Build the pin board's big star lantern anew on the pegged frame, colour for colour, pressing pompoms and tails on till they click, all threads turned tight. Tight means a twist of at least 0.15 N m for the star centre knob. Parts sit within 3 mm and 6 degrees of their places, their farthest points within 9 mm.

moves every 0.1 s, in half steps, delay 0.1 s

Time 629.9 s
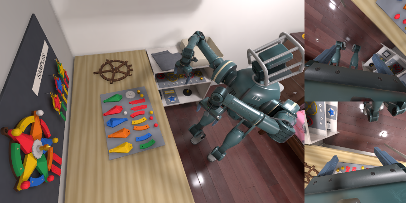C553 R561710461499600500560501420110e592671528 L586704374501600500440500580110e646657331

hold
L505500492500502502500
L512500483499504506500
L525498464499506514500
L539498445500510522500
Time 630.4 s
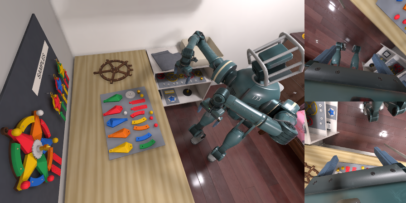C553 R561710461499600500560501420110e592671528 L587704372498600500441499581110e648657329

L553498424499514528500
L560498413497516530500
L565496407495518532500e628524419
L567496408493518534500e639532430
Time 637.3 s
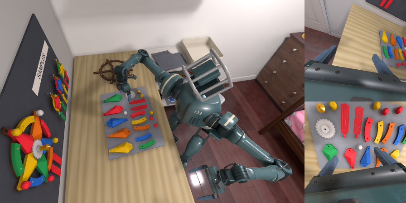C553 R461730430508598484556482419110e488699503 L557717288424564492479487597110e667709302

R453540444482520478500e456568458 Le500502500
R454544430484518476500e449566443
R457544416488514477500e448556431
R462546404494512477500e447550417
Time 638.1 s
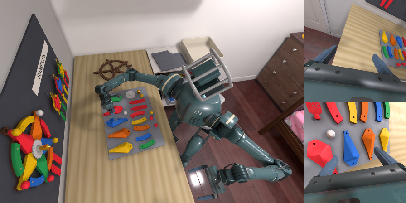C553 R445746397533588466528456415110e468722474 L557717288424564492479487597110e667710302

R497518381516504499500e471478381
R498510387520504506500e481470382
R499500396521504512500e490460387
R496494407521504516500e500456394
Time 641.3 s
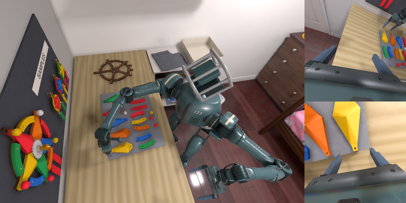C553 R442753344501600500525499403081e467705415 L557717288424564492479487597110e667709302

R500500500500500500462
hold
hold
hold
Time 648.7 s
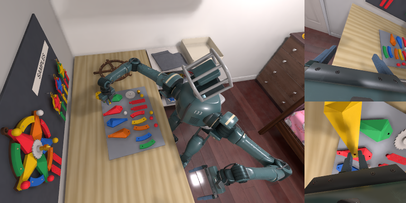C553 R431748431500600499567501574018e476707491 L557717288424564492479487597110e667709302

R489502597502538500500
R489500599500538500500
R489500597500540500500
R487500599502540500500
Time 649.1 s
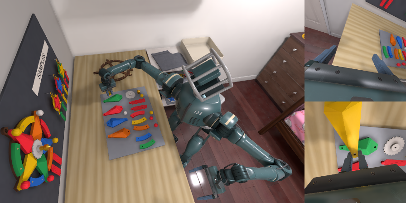C553 R429748452500600499585500552018e484709500 L557717288424564492479487597110e667709302

R487500599502540498500e530512525
R489500599500538498500e526514520 Le500498500
R489502599502538500500
R487500597502540502500
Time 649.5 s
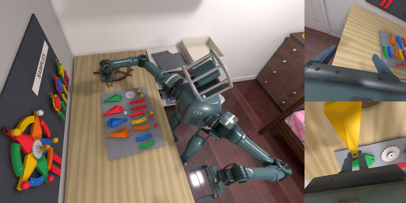C553 R426748472501600499597499526018e491711506 L557717288424564492479487597110e667710302

R490508591502538500500
R491518581502532500500
R493526560502522500500
R497530530500512500500
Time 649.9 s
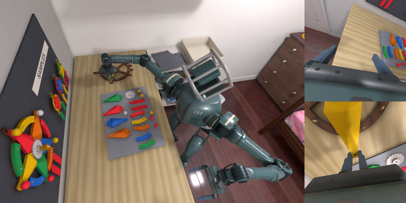C553 R423750491501600499600499500018e495712509 L557717288424564492479487597110e667709302

R499524508500504500500
R500512500
hold
hold
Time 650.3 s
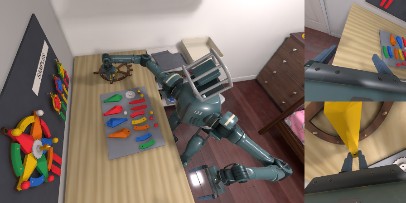C553 R423754495501600499600499494018e496712510 L557717288424564492479487597110e667709302

R500500500
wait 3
R500502500
R498506500
R498510500
R498512498
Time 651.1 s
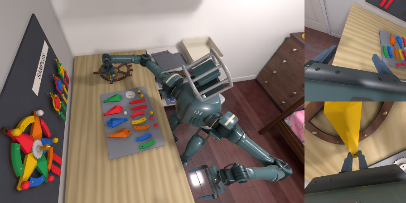C553 R423755495500600499600499494018e496712510 L557717288424564492479487597110e667709302

R498512498500498500500
R498512498
R498510500
R498508500
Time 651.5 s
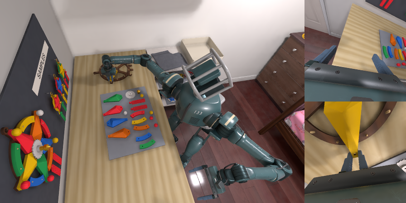C553 R422757495501600499600499495018e496712510 L557717288424564492479487597110e667709302

R500508500
R500510500
R500512500
R500514500
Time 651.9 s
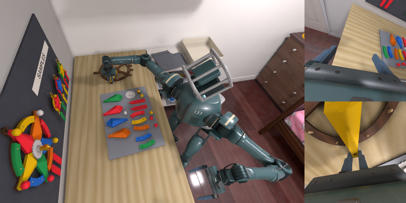C553 R422759495501600499600499495018e496712510 L557717288424564492479487597110e667709302

R500514500
R500516500
R500516500
R500516500
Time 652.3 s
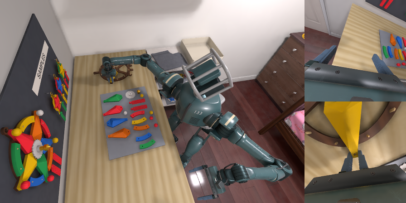C553 R422761495500600499600499495018e496712510 L557717288424564492479487597110e667709302

R500516500e504508500
R500516500
R500512500
R500504500
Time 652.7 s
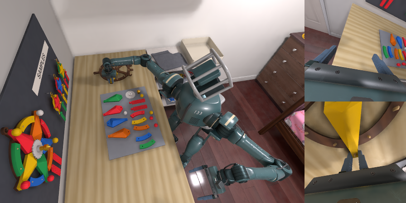C553 R422764495500600499600500495018e496713510 L557717288424564492479487597110e667709302

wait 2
R500502500500500500516
hold
R500500500
R500496500
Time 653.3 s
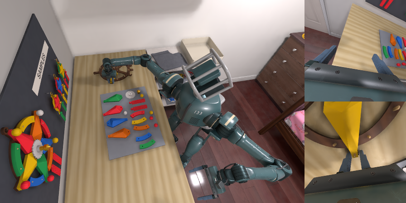C553 R422764494500600499600500495030e496713510 L557717288424564492479487597110e667709302

R500490500
R500486500
R500472500
R500458500
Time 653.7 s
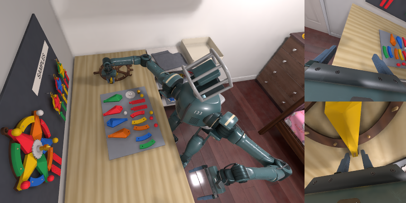C553 R422762495500600499600500495034e496713510 L557717288424564492479487597110e667709302

R498448498
R498450500
R498462500
R500476500500496500500
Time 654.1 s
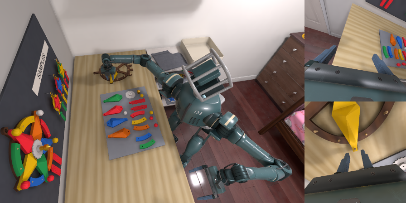C553 R422753495500600499600500495034e495712509 L557717288424564492479487597110e667709302

R500488500500478500500
R500496500500456500500
R500500500500428500500
R500500500500406500500e500502498
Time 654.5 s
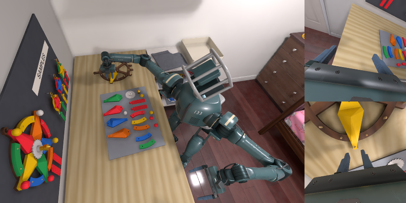C553 R422749495500600499599500511034e494711509 L557717288424564492479487597110e667709302

R500500500500394500500
R500500500498392500500
R500500500498392500500
R500500500498394500500e498502498
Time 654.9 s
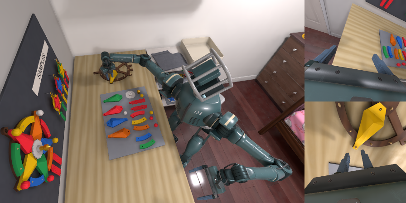C553 R422749495500600500568500573034e494711509 L557717288424564492479487597110e667709302

R500500500500392500500
R500500500500392500500
R500500500498392500500
R500500500498394500500e500502498
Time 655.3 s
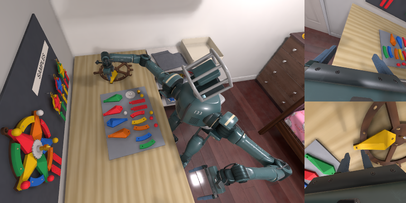C553 R422749495500600500499500600034e494711509 L557717288424564492479487597110e667709302

R500500500498394500500
R500500500498392500500
R500500500498392500500
R500500500500392502500e500504498
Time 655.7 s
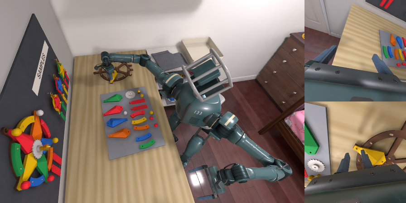C553 R422749495501600499430501571034e494711509 L557717288424564492479487597110e667709302

R500500500500394502500
R500500500498394500500
R500502500498392498500
R500500500498392500500
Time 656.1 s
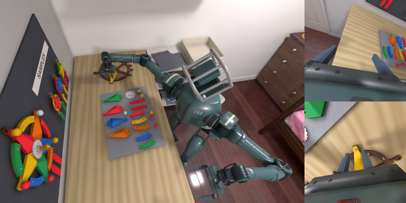C553 R422749495500600500400500503034e494711509 L557717288424564492479487597110e667709302

R500500500500392500500
R500500500500396500500e500502498
R500500500498414500500
R500500498498436500500
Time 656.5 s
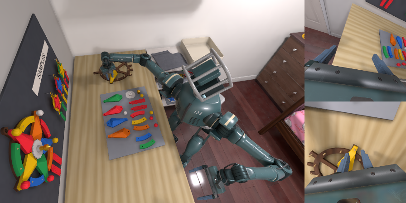C553 R422750495500600500426500433034e494711509 L557717288424564492479487597110e667709302

R499500492500462500500
R497500484500480500500
R497500470500482500500
R494500455500478500500
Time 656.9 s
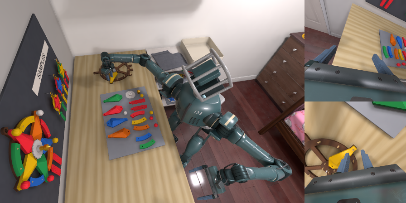C553 R422750493500600499451500413034e494711508 L557717288424564492479487597110e667709302

R491500439500470500500
R492500433500466500500
R492500429500464500500
R492500429498464500500
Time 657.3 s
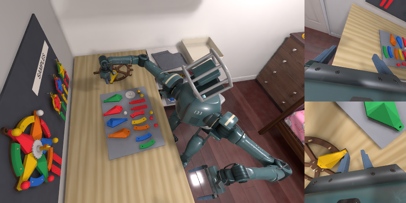C553 R421750482500600500469500405034e490710506 L557717288424564492479487597110e667709302

R491498427498464500500
R491498427500464500500
R491500427500462500500
R492500429498462500500
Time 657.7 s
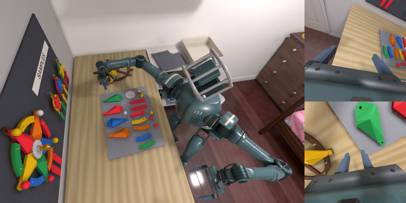C553 R419749467501600500495500400034e485709501 L557717288424564492479487597110e667709302

R492500429498464500500
R492500431500466500500
R492506437500468500500
R493512449500472502500e480494472
